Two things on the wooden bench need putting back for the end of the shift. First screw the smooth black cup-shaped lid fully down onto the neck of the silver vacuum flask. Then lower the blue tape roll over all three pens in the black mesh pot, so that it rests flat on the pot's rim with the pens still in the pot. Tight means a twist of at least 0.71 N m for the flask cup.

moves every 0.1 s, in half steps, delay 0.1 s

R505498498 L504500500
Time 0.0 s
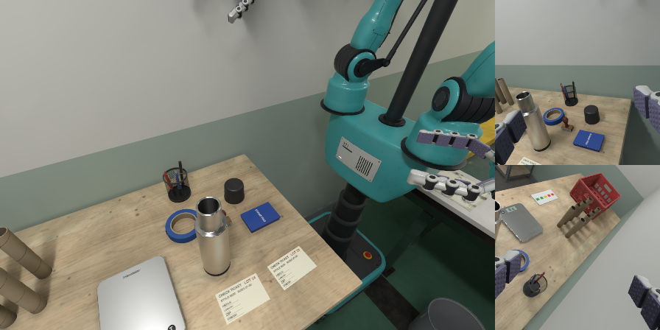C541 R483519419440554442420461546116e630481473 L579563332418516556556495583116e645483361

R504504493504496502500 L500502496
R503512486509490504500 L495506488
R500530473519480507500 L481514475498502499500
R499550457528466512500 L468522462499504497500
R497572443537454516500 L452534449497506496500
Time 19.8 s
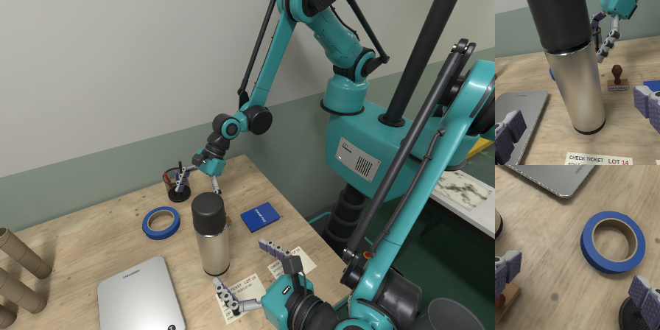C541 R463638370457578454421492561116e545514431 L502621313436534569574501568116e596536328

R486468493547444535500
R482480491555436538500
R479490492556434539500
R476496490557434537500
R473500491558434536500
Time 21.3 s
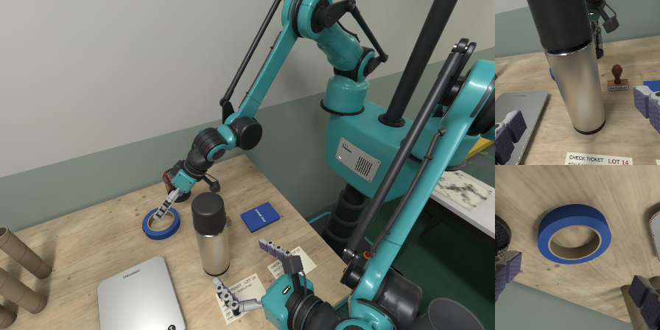C541 R447640365442581494489485402116e546524419 L503621312436534569574501568116e596536328

R493530496534470508500
R496524498
R500514500504496502500
hold
R503500499
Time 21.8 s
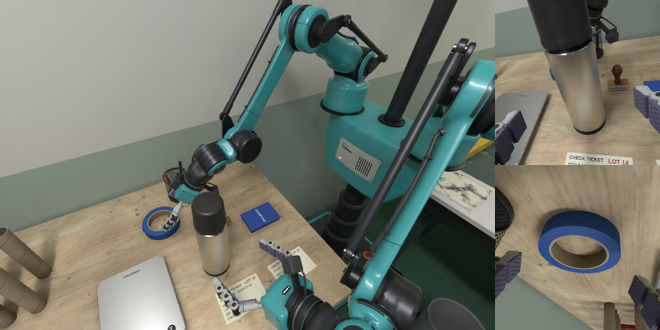C541 R446646364440580497504499400116e545529416 L502621313436534569574501568116e596536328

hold
hold
R499504497
R495514497
R486526497503502499500
R479538496
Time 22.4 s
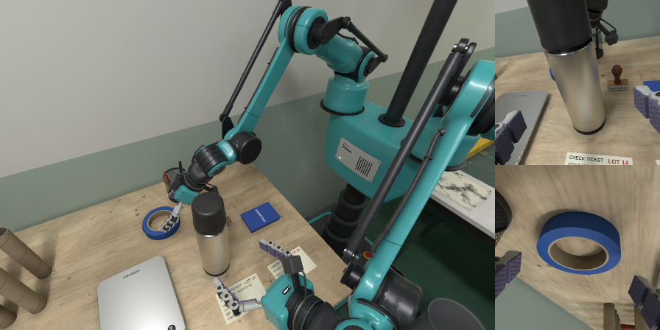C541 R445647364440580497503499400116e544532416 L503621313436534569574501568116e596536328

R475544496
R472542497
R477534497
R481524497
R489516499
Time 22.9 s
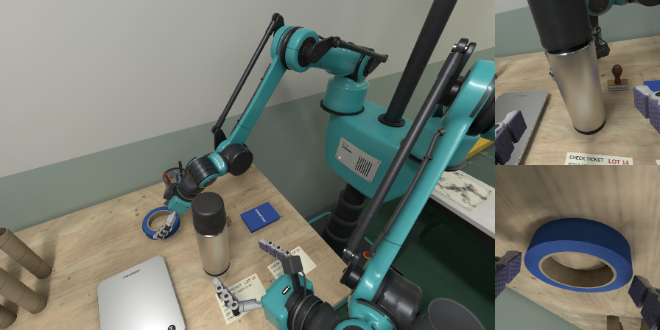C541 R439656364440580499502501400116e541541415 L502622312436534569574501568116e596536328

R494508499
R498504499
hold
hold
R503498499500500500460
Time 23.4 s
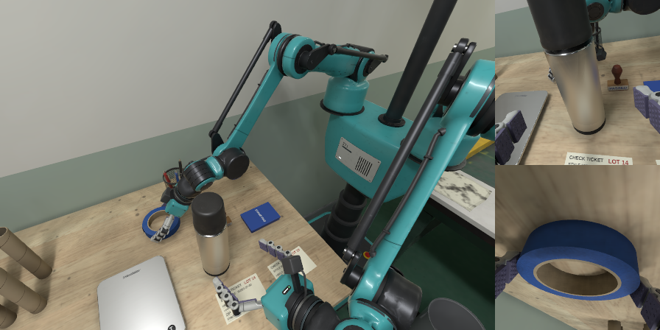C541 R437659364440580499503500400116e539545415 L503621313436534569574501568116e596536328

R503498499500500500460
R503498499500500500460
R503498499500500500460
R503498499500500500490
R503498499500500500490
R503498499500500500490
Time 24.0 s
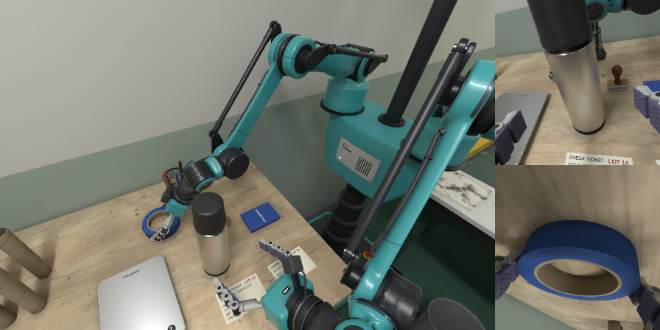C541 R437659364440580499503500400111e539545415 L503621313436534569574501568116e596536328

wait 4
R503488499
R503474499
R503448499
R503426499499500502500
R503404499
R503392499
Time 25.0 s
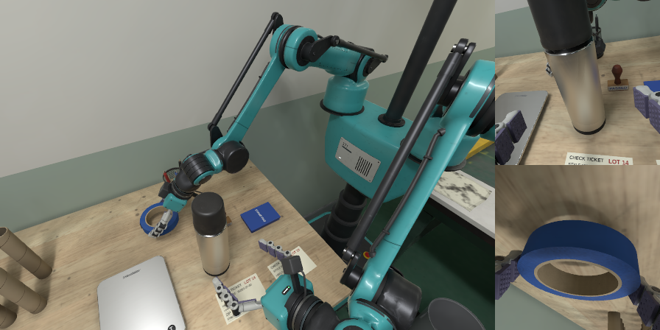C541 R437649364440580498503500400111e542535416 L502621312436534569574501568116e596536328

R503384499
R504386502502498501500
R504396509506488501500
R508410520512478499500
R513430542518472496500
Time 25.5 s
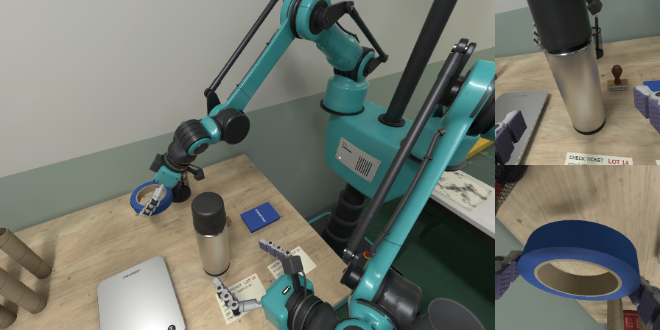C541 R437625365441581498507502400111e548518422 L503621312436534569574501568116e596536328

R518450563521468495500
R522470585523468494500
R527486598522468495500
R526496596521470495500
R525500584518474496500
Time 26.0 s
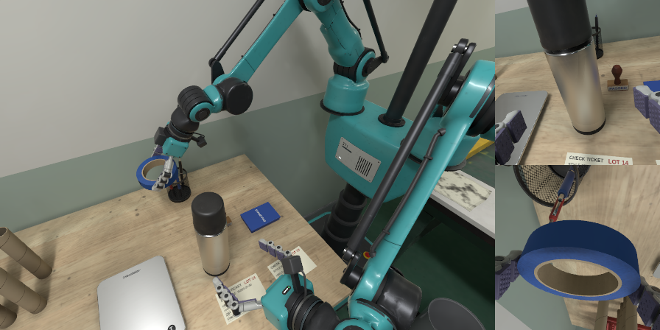C541 R441616382445583496532517407111e552506433 L503621313436534569574501568116e596536328

R518502563513482496500
R513504540508488497500
R508502520
R505500507503498499500
hold
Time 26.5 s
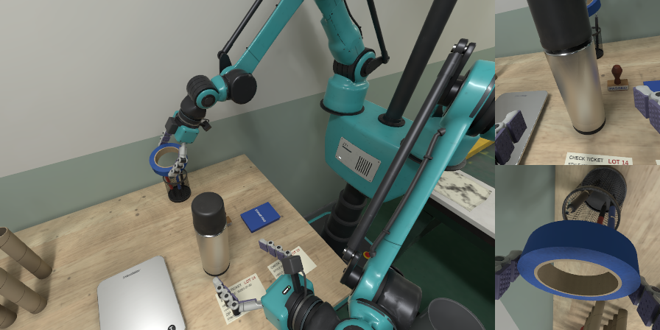C541 R444617393447585496543523413111e552503437 L502621312436534569574501568116e596536328

hold
hold
R503500499
R503504499
R503506499501500503500
R503508499
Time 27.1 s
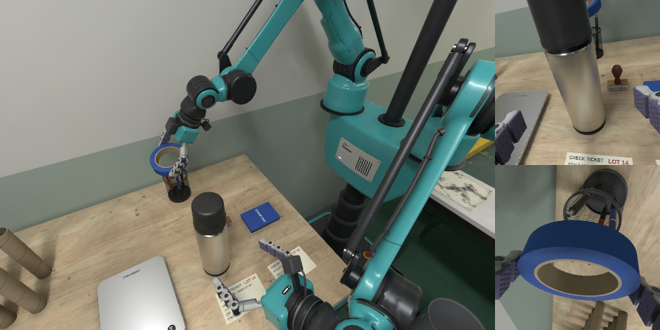C541 R444618393447585497543524413111e552504437 L502621313436534569574501568116e596536328

R503510499
R503510499
R503510499
R503510499
R504510500
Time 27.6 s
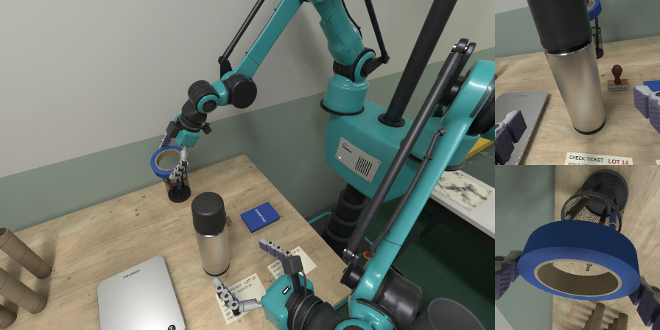C541 R444621393447585497543524413111e550505436 L502621312436534569574501568116e596536328

R504510500
R503510499
R503510499
R504510500
R505506503500502500500
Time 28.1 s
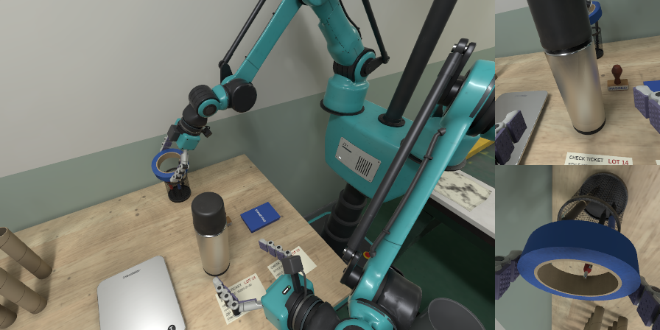C541 R444624393447585497543524413111e549507435 L503621313436534569574501568116e596536328

R508502506
R510500507
R511500510
R511500510497500501500
R509502509490500502500
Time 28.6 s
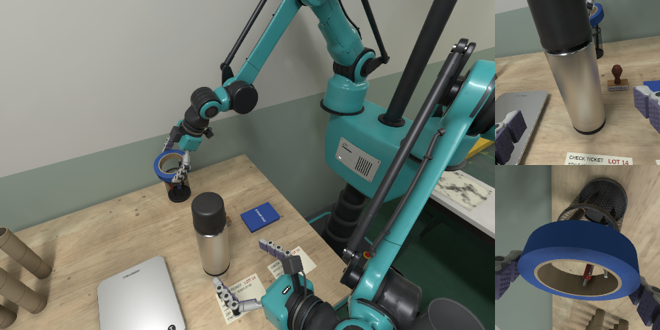C541 R445625395447585497542524413111e549506436 L503621313436534569574501568116e596536328

R506504505477502502500
R504506504466500501500
R503508504460500500500
R501506503466500501500
R498506499
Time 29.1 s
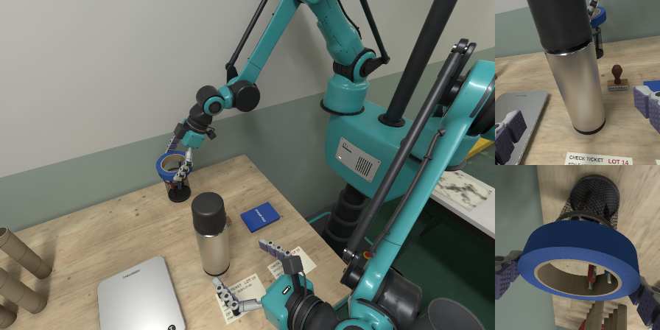C541 R446627396446581480542505409111e547506441 L503621313436534569574501568116e596536328

R497506496493500501500
R496506496
R496506498
R498508499
R500508500
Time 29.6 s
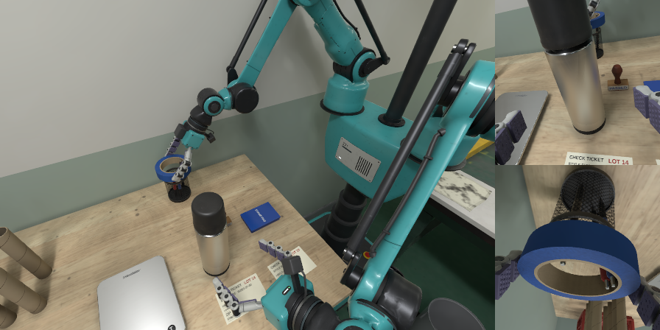C541 R444629396445580475542500409111e545508441 L502622312436534569574501568116e596536328

R501510498
R503510499
R503510499
R504510500
R504510500
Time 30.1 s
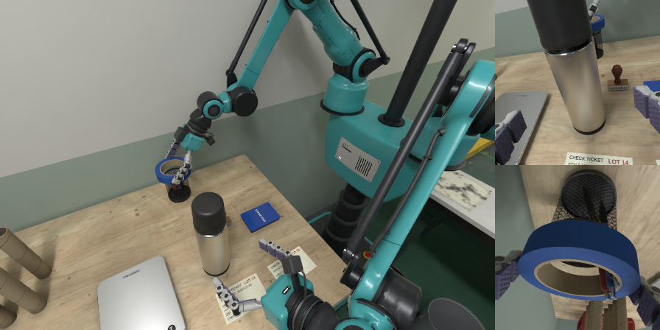C541 R444632396445580475542500409111e544510440 L502621312436534569574501568116e596536328

R504510500
R503510499
R503510499
R503508499
R503498499
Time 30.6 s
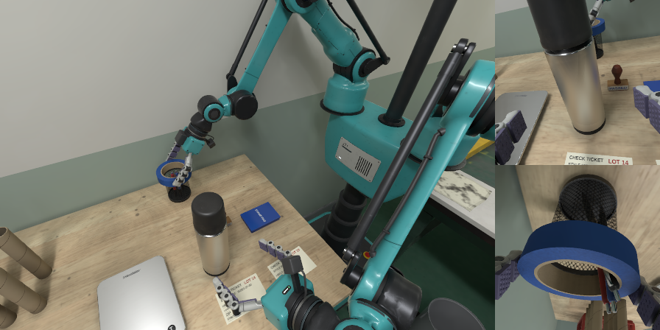C541 R444634396445580475542500409111e543511440 L503621313436534569574501568116e596536328

hold
hold
hold
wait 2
R503498499500500500510
hold
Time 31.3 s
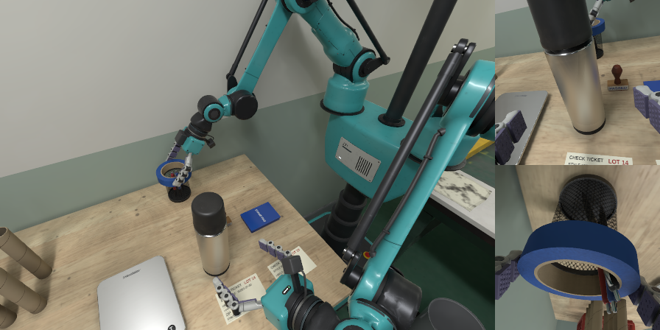C541 R444634396445580475542500409111e543511440 L503621313436534569574501568116e596536328

hold
hold
R504496500
R506492501
R510488503
R516478504
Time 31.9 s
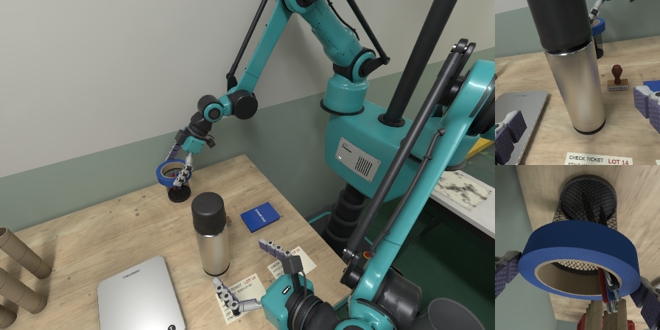C541 R444634396445580475542500409116e543510440 L502621312436534569574501568116e596536328

R524468505
R535452506
R546440507
R555428507
R557424506
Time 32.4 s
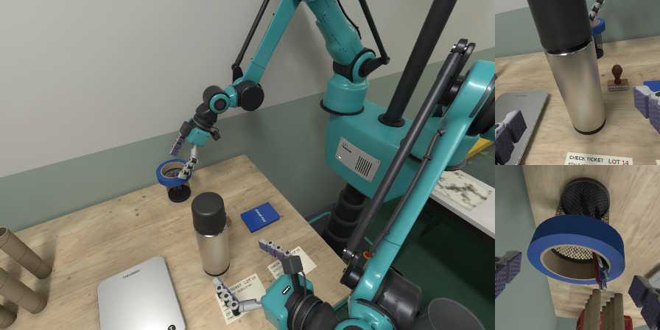C541 R451624398445580475542500409116e552500443 L502621313436534569574501568116e596536328

R554428504
R547438501
R534454499
R522470500
hold
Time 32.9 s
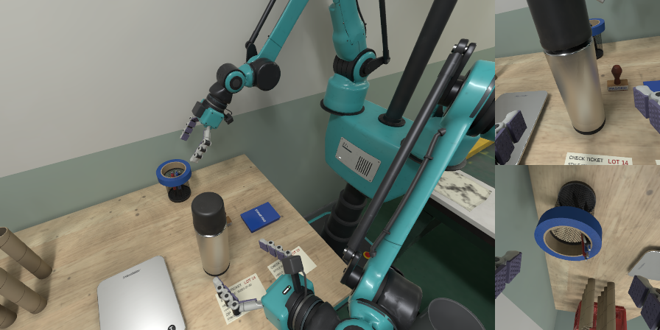C541 R461610399445580475542500409116e564491447 L503621313436534569574501568116e596536328

hold
hold
hold
L504498500
hold
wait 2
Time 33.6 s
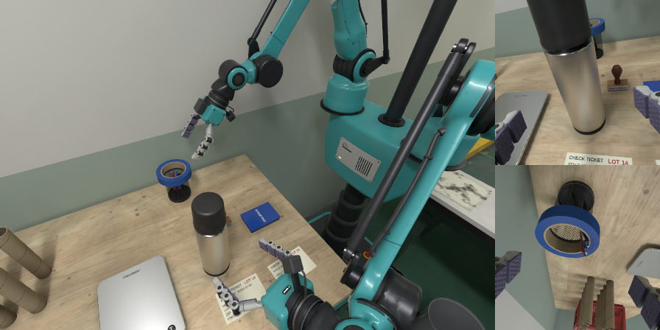C541 R461610399445580475542500409116e564491448 L503621313436534569574501568116e596536328

hold
hold
hold
hold
hold
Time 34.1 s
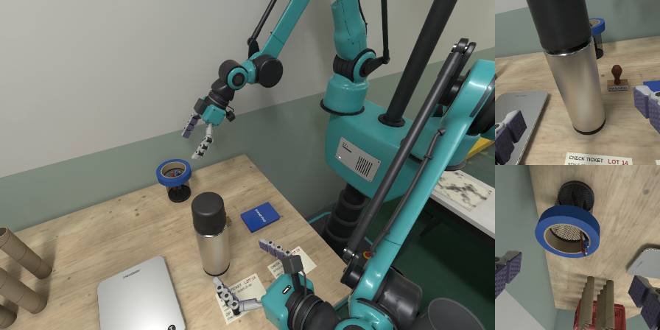C541 R461610399445580475542500409116e564491448 L503621313436534569574501568116e596536328

hold
hold
hold
hold
hold
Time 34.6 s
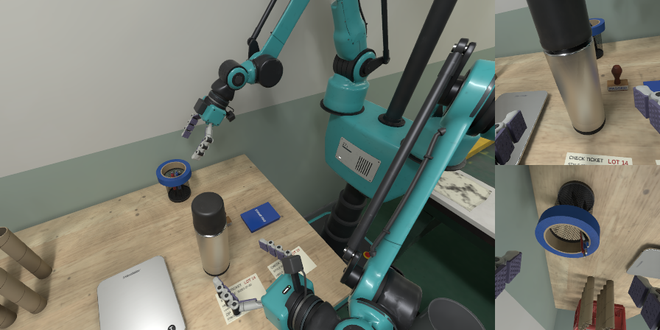C541 R461610399445580475542500409116e564491448 L503621313436534569574501568116e596536328

done
